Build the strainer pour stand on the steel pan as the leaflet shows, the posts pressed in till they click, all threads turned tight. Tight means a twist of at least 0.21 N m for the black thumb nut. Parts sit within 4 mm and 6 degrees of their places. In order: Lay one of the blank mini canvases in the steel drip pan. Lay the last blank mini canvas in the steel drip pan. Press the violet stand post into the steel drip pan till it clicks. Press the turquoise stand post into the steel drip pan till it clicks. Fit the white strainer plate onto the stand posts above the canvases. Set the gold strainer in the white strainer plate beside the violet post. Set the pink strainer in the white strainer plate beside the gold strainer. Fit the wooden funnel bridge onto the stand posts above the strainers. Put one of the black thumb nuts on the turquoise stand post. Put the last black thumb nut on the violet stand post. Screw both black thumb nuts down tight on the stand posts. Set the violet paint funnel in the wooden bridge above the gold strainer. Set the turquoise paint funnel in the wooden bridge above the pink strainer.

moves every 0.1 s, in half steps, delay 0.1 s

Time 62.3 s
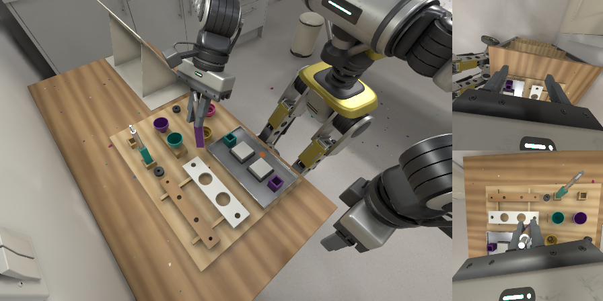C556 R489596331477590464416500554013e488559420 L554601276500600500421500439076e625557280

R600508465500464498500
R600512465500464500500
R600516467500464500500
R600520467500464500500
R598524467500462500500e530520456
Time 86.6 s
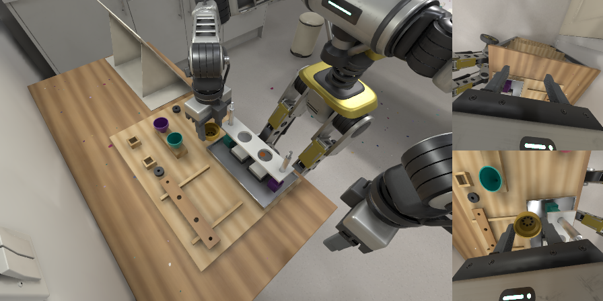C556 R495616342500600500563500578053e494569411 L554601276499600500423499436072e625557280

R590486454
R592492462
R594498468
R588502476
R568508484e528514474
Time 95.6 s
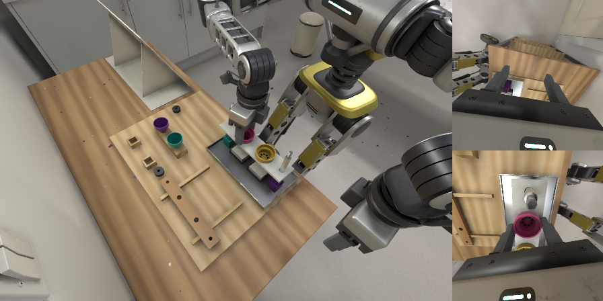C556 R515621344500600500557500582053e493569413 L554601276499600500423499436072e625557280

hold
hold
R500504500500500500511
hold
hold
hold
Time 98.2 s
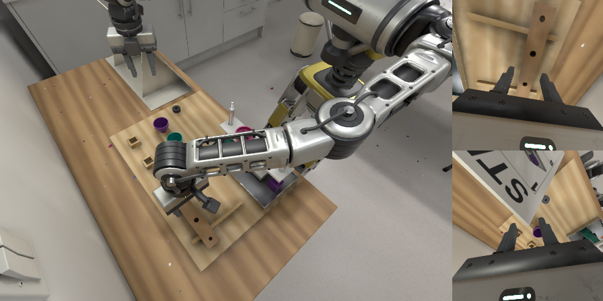C556 R436606392500600500599500515044e482560447 L477639299500600500423500436054e547572313

R470506512500510500500 L498518498
R488504504
L500502500
hold
L500500500
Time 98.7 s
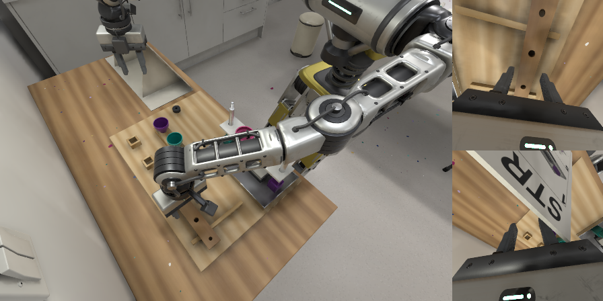C556 R432607393500600500599500511044e482560445 L477642299500600500423500436054e546573314

hold
L500502500
L500514500
L502528502
L502524502
L500510500
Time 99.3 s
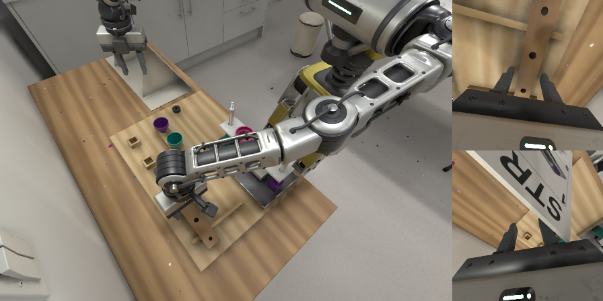C556 R432607393500600500599500511044e482560445 L477646300500600500423500436054e546575316

L500502498
hold
L500500500500500500471
hold
hold
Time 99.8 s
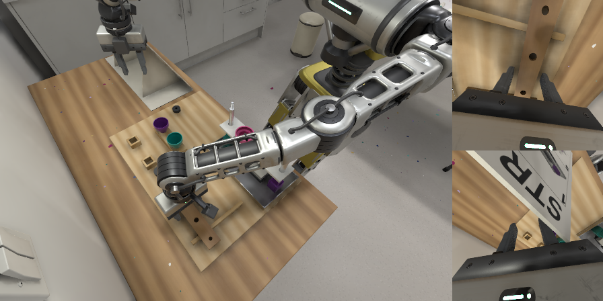C556 R432607393500600500599500511044e482560445 L477646299500600500423500436035e545576316

hold
L500496500
L502480502
L508460506
L522448516e536470438
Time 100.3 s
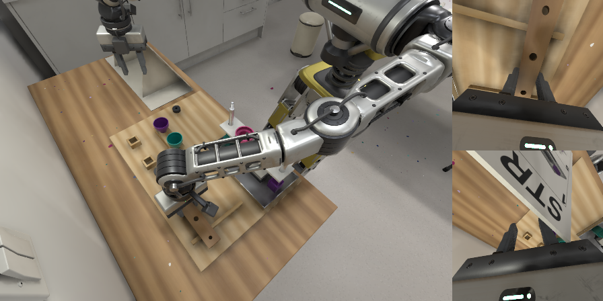C556 R432607393500600500599500511044e482560445 L478642300500600500423500436035e548574311

L534446526e544466434
L544444534
L554438542
L562432548
L564430552
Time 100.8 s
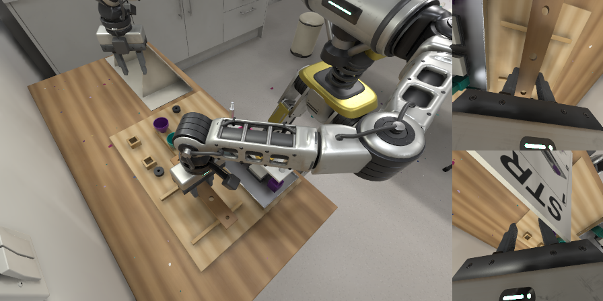C556 R432607393500600500599500511044e482560445 L491625310499600500423499436035e561565295

L562430552e536466470
L562430550e530462476
L560428548
L556430546
L548438540
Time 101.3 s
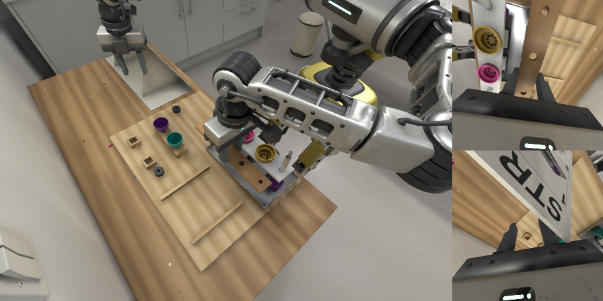C556 R432607393500600500599500511044e482560445 L507606323499600500423499436035e570556288

L536456528500498498500
L522476518
R500500500
L500498502
hold
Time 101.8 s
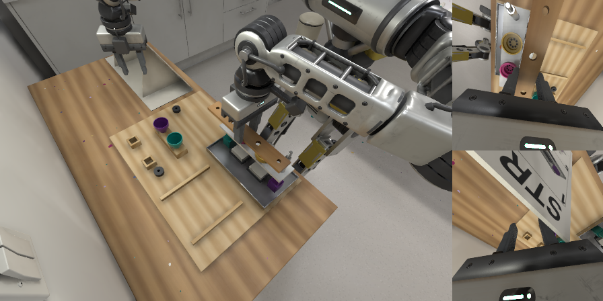C556 R433607393500600500599500511044e482560445 L513600328500600500424500435035e572553288

hold
hold
L510500510
L522500520502502500500
L536500532
L542502538
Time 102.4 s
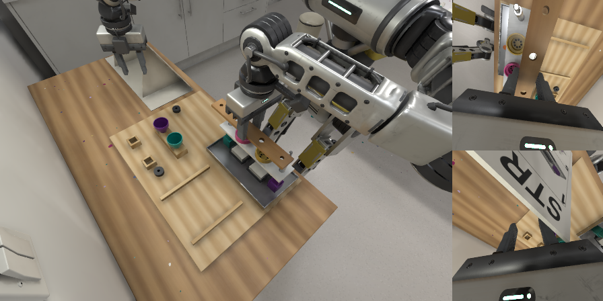C556 R432607393500600500599500511044e482560445 L517600332500600500423500436035e573554287

L532506530502500500500
L518508518
L508506508
hold
hold
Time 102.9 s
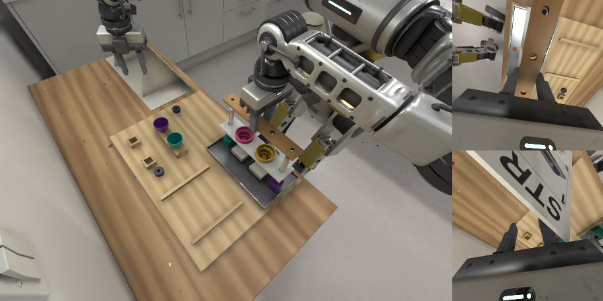C556 R433607393500600500599500511044e482560445 L522601337500600501423501436035e574554286

L500500500
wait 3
L500502500498502500500
L500508500
L500514500500500500500
L500512500
hold
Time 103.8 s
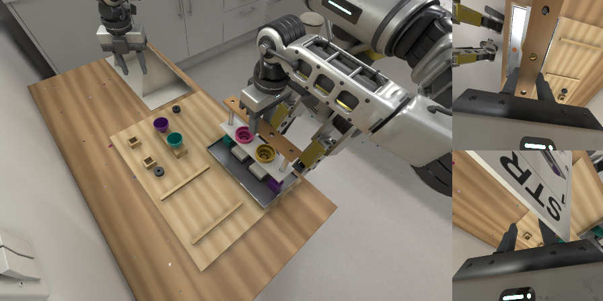C556 R433607393500600500599500511044e482560445 L522604337500600501423500436035e574556286

hold
hold
L500514500
L500526500e500508500
L500522500e500504500
hold
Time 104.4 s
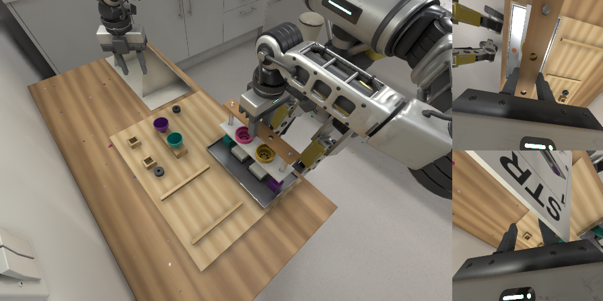C556 R432607393500600500599500511044e482559445 L522607337500600501423501436035e574557286

hold
hold
hold
L500502500500500500515
hold
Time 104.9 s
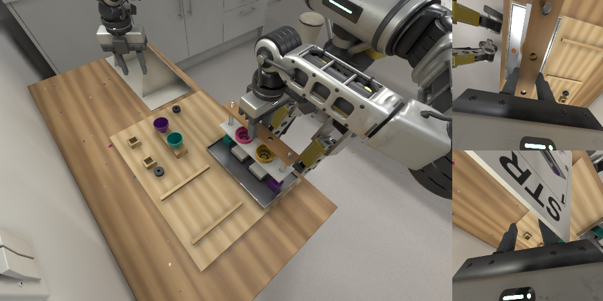C556 R433607393500600500599500511044e482559445 L522607337500600500423500436049e574557286

hold
hold
R500498498 L500498500
R506490484 L500484500
R514484470500494500500 L496470498
R526492460500482500500 L478468496
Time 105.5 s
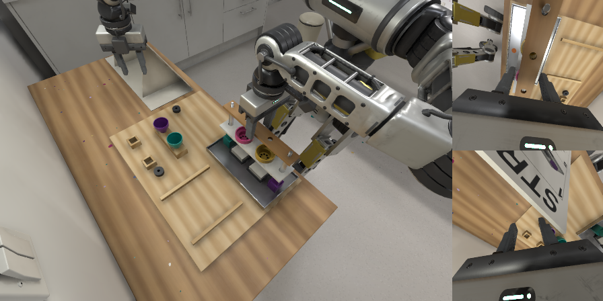C556 R434605390500600500599500513044e482558443 L522604337500600500423500436050e573555287

R536506460502472500500 L456474492502498502500
R542524472502466500500 L428490490506488506500
R544540488500464500500 L406506488512478510500
R540550502498464500500 L398522487512476512500
R536552508500466500500 L398536489512474514494e466520524
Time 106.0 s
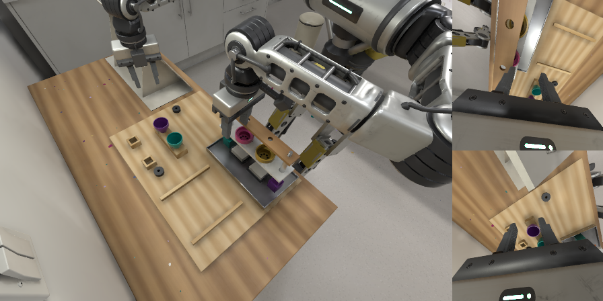C556 R445613384499600500590501543044e482563446 L501603334493600507432501426050e565557291

R532552514500466500500 L402546489512474516500
R530554518500464498500 L404550490510474518500
R526556520500464498500 L406554492510474518500
R524556522500466500500 L410560494510474518500
R524554522500466500500 L412564492508474518500
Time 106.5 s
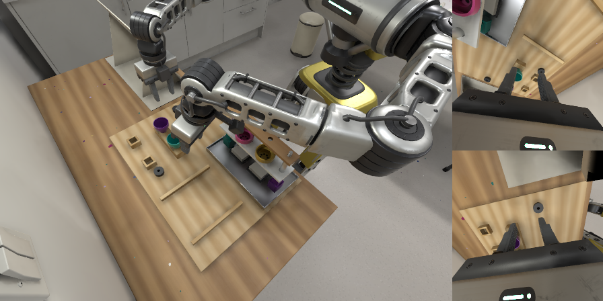C556 R453628389499600500571500570044e483570454 L475617331476596514452501412044e556565300

R522554524500466500500 L414566492506474518500
R516554522500468500500 L416568494504482514500e462532556
R512548516500472500500 L422570494502490508500e452530576
R506536510500484500500 L438562496500494504500e454526582
R502524502 L458552498
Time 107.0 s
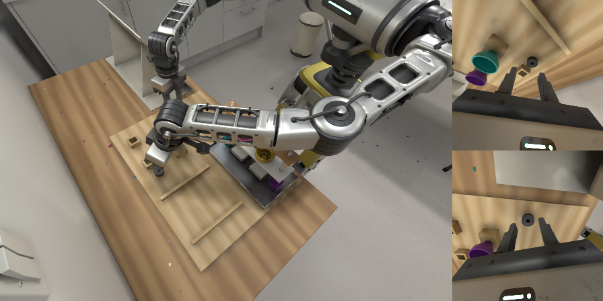C556 R457642394499600500550501587044e485576460 L454635329466593513465500406044e544574317

L478538498
R500502498 L492526500
hold
L500504500
L500500500
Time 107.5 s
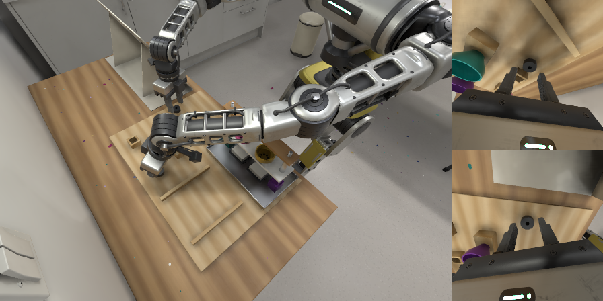C556 R457643394499600500550501587044e485576460 L451641329465593513466500406044e541577325

hold
R500502500
R500516500500500498500 L500508498
R502528500502498498500 L500516498
R502524500 L500522498
R500512500500500500481 L502522498
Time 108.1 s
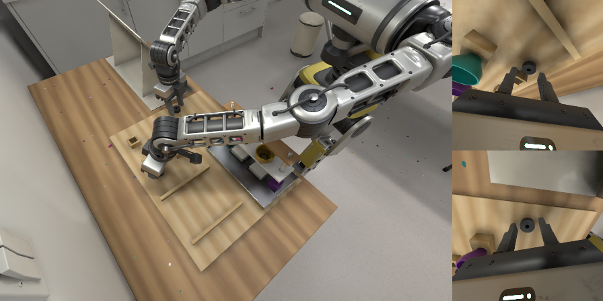C556 R457647393500600501549499587044e485578458 L451644329465593513466500406044e541578327

L502518498502500500500
L500510498
hold
hold
R500500500500500500497 L500500500500498500482
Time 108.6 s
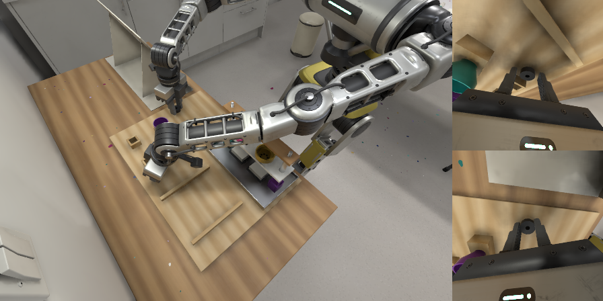C556 R457648393500600500550500587028e485578458 L452647328465593513466501406044e541579329

hold
hold
hold
R500498498500498500500 L500496498500500500495
R504482496500492500500 L506480498
R508462494500484500500 L514462498
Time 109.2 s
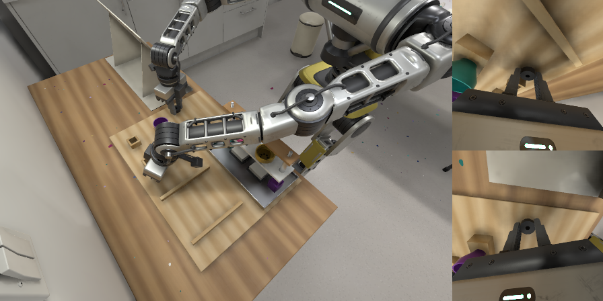C556 R458646393500600500547500588027e485578458 L452645328465593513467501406029e542579325

R514456490500478500500 L530452496
R518458486500474500500 L544448494500502500500e544476414
R520456484500470500500 L558444492e550470414
R526452480500468500500 L572440492
R530450478500464500500 L582436492
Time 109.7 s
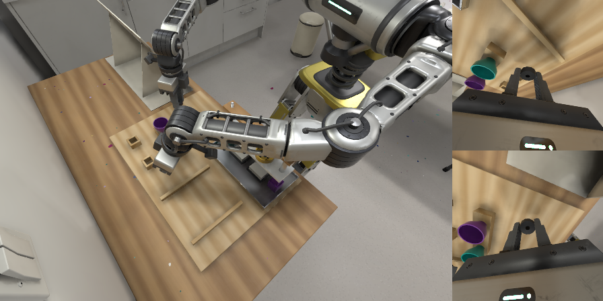C556 R463634389500600500523500597027e484572458 L465630326464592513466500406029e555572302

R530450476500462498500 L588438490
R532450474500464498500 L590440490
R532450474500464500500 L592442490
R532450476500462500500 L592444490e572466454
R534452474500462500500 L592448488
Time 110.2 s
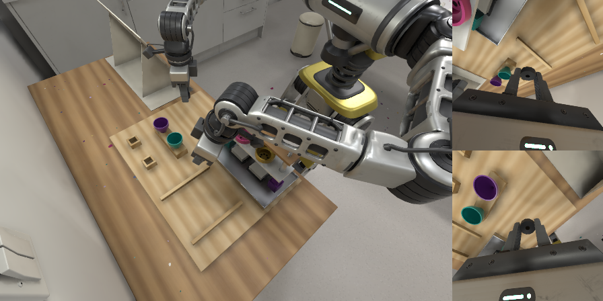C556 R472620382500600500487500599027e482566454 L490614323464592513466500406029e575564286

R534452472500464500500 L596450489
R536454472500464500500 L596452489
R536454472500464500500 L596456489
R536456472500464498500 L598460489
R536456472500464500500 L598462489
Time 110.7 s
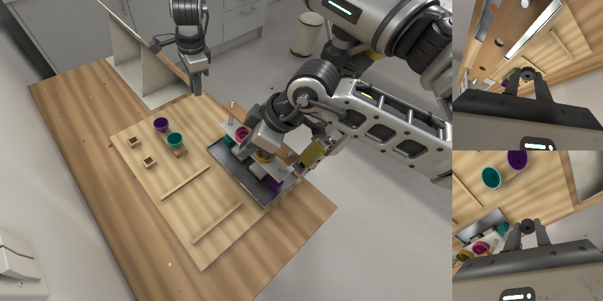C556 R482607375500600500453500588027e482561446 L517601320464592513466500406029e600559278

R538458470500462500500 L596468489
R540458470500462500500 L586476490
R540460468500464500500 L562488492
R540464468500464500500 L536498496
R542466468500464498500e510464460 L514502498
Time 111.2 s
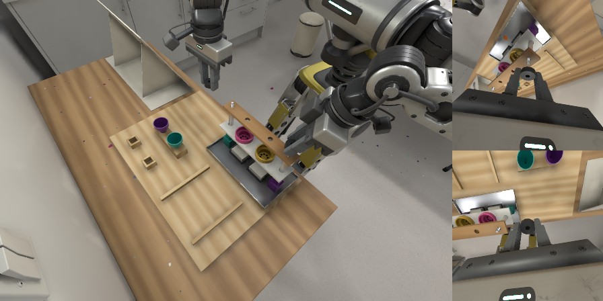C556 R493595366500600500425500566027e484555436 L537596318464593513466500406029e620558279

R544470466500464498500e512456464
R544476464500464500500e514468460
R544486466500466500500
R536498470500470500500
R524508480500478500500
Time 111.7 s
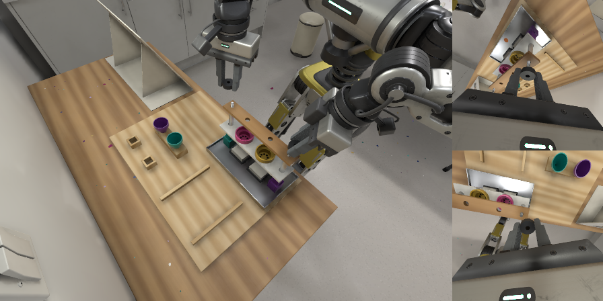C556 R504590357500600501408500538027e487548426 L537596318465593513466500406029e620558279

R512508492
R504502498498498500500
hold
hold
hold
R500516500 L500510502
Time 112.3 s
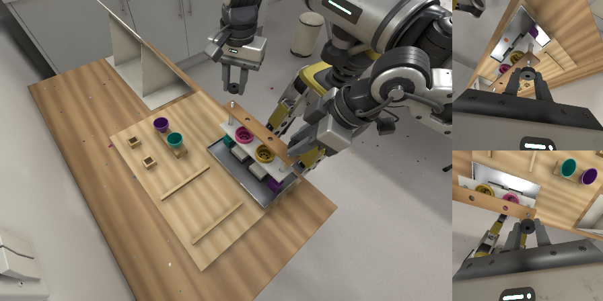C556 R506591356500600500406500534027e487549424 L537596318465593513466500406029e620558279

R498532500 L500518502
R498540498 L498522502
R498540498 L500520500498500500500
R500534500 L500512500
R500524502 L500506500
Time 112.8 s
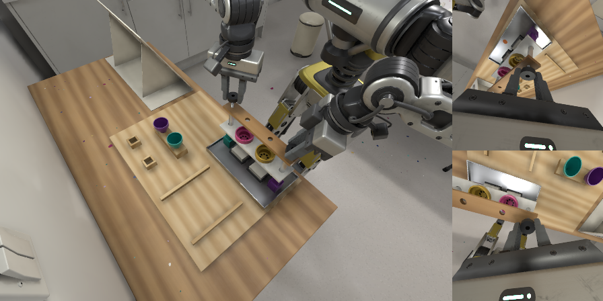C556 R506600356500600500406500534027e487554425 L537601318465593513466500406029e620559279

R500514500
hold
R500502500
hold
hold
R500502498500544500500 L500500500500500498511
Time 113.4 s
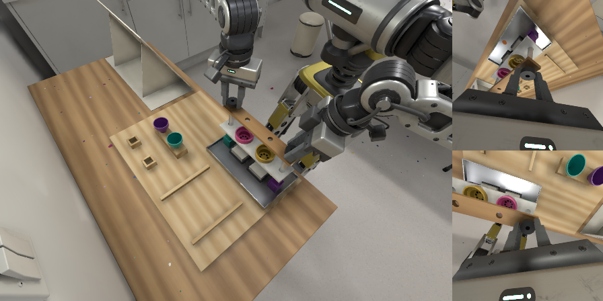C556 R506602356500600500406500534027e487555425 L537601318465593513466500406029e620559279

R500502498500588500500
R500502498500604500500 L502500498496500488500
R500502498500606500500 L504502498490500476500
R500502498500606500500e500500502 L502502498488500470500e432488496
R500502498500606500500 L504504498488500466500
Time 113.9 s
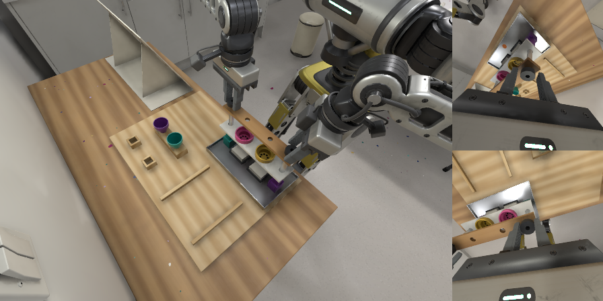C556 R506602356500600500461500592027e487554425 L538602318477597508466500406040e611558278

R500502498500606500500 L504502498488500466500
R500502498500604500500 L504502498490500470500
R502502498498604500500 L500500498494500484500
R502502498498606500500 L498502500498500494484
R500500498500606498500e500490502
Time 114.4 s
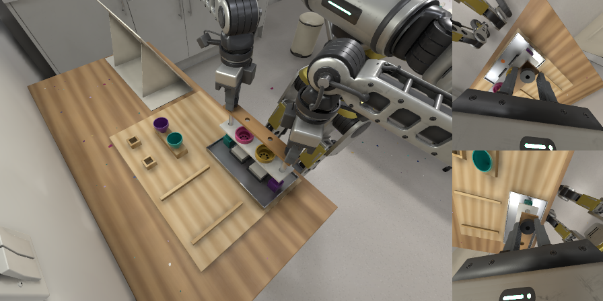C556 R506602356500600500555500583027e487553425 L538602318500600500466500406037e598556279

R500500498500606498500 L498502500500508500500
R500500498500606500500 L500502500500546502500
R500500498500606500500 L500502500500586502494
R500500498500606500500 L498502500500604500500
R500500498500606500500 L498502500500610500500e498502500
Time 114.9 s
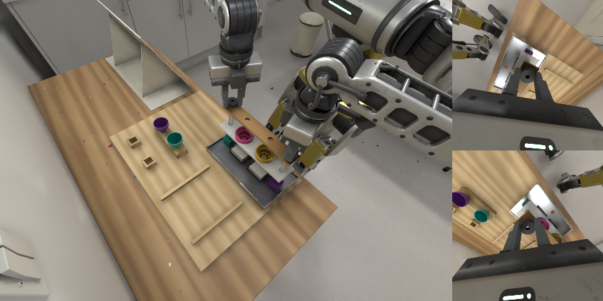C556 R506603356500600500600500498027e487551425 L538602318500600500429500430029e597557279

R500500498500606500500 L500502500502610500500
R500500498500604500500 L500500500502608500500
R500500498500604500500 L500500500500608500500
R500500498500606500500 L500500500500610500500e502498500
R500500498500606500500 L500500500500610500500
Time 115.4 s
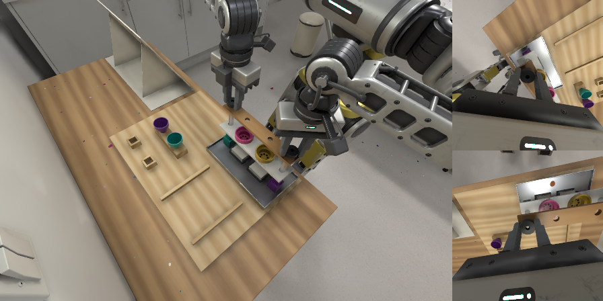C556 R506603356500600500553500415027e487550426 L538602318500600500403500526029e598557279

R498500498500606500500 L500500500500610500500
R498500498500604500500 L500500500500610500500
R500500498500604500500 L500500500500608500500
R500500498500606500500 L500500500500608500500e498500500
R500500498500598500500 L500500500500602500500
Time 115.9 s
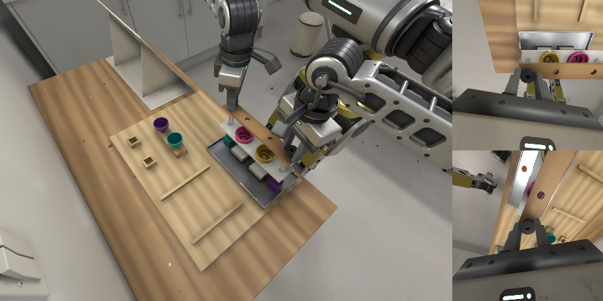C556 R506603356500600500457500410027e487548426 L538602318500600500473500596029e597558279

R500500498500560500500 L500500500502564500500
R500500498500514500513 L500500500500514500511
R500500498500456500500 L500500500500456500500
R500500500500410500500 L500500500500412500500e500494498
R500500502500394500500 L500500500500394500500
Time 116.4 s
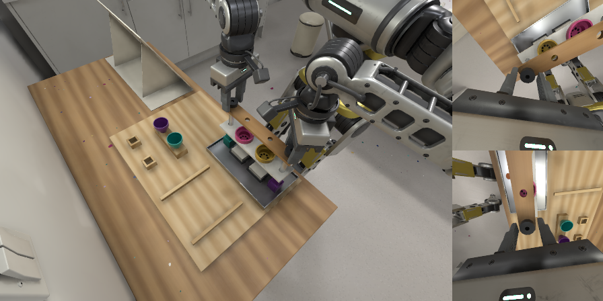C556 R506603355500600500446500416040e487548425 L538602318500600500487500599040e597558279

R500500502500392500500 L500500500500390500500
R500500500500390500500 L500502500500390500500
R500500500500390500500e500502500 L500500500500390500500e502492500
R500500500500390500500 L500500500500390500500
R500500500500390500500 L500500500500390500500
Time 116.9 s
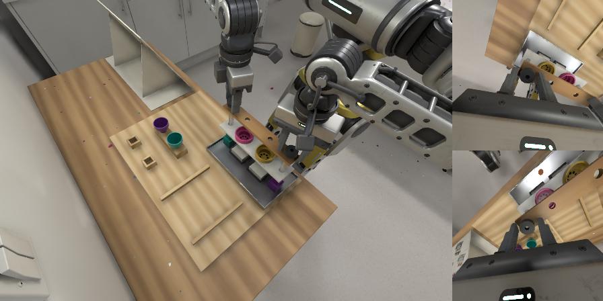C556 R506603356500600500546500411040e487549425 L538602318500600500408500539040e598557279

R500500500500390500500 L500500500500392500500
R498500500500390500500 L500500500500392500500
R500500500500392500500 L500500500500390500500e502494500
R500500500500392500500 L500500500500390500500
R500500500500390500500 L500500500500390500500
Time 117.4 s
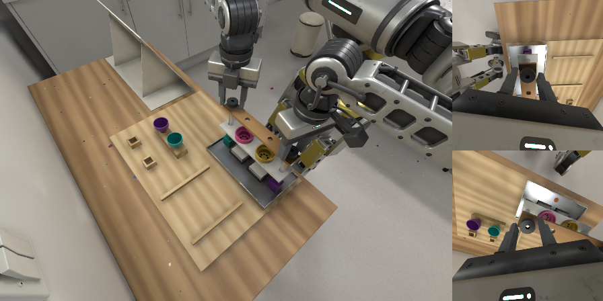C556 R506603356500600500600500494040e487551425 L538602318500600500420500440040e598557279

R500500500500390500500 L500500500500390500500
R500500500500390500500 L500500500500390500500e502492500
R500500500500390500500 L500500500500392500500
R500500500500390500500 L500498500500392500500
R500500500500390498500 L500500500500390500500
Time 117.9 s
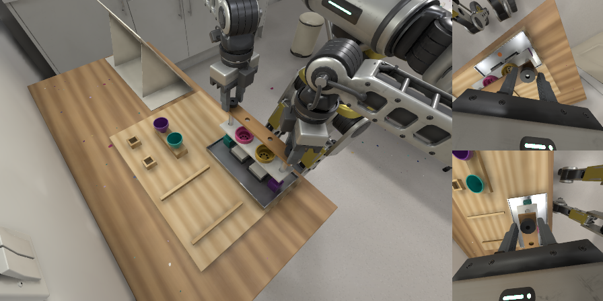C556 R506603356500600500554500584040e487553425 L538602318500600500512500401040e598556279

R500500500500390498500 L500500500500390500500
R500500500500392500500 L500500500500390500500e502492500
R500500500500392500500 L500500500500390500500
R500500500500390500500 L500500500500390500500
R500500500498390500500 L500500500500390500500
